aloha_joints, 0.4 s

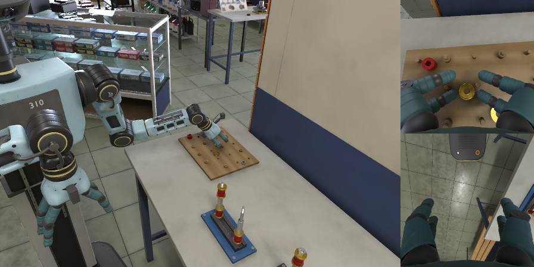R joints 100 19 -83 99 101 -98 -9, 412 -8 292, 0 0 -100, 0 100 0, 112, tips 19 -66 131, 19 66 131, -19 66 131, -19 -66 131. L joints -18 10 68 102 14 -65 100, 178 715 33, 20 60 -78, 95 -32 0, 31, tips 19 23 109, 19 -24 110, -19 -24 109, -19 24 109. Torso joints 787. Base. Camera 883 -94 802, -60 57 -57, 67 74 3
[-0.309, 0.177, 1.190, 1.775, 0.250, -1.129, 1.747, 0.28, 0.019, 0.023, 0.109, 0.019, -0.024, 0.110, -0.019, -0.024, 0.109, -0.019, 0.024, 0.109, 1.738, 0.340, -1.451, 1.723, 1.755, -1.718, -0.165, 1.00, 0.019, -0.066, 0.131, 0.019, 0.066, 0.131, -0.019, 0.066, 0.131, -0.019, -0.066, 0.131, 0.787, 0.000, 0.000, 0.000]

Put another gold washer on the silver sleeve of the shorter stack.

[-0.302, 0.170, 1.182, 1.739, 0.242, -1.089, 1.740, 0.11, 0.019, 0.013, 0.106, 0.019, -0.012, 0.106, -0.019, -0.012, 0.106, -0.019, 0.012, 0.106, 1.738, 0.336, -1.452, 1.719, 1.755, -1.719, -0.165, 1.00, 0.019, -0.066, 0.131, 0.019, 0.066, 0.131, -0.019, 0.066, 0.131, -0.019, -0.066, 0.131, 0.787, 0.000, 0.000, 0.000]
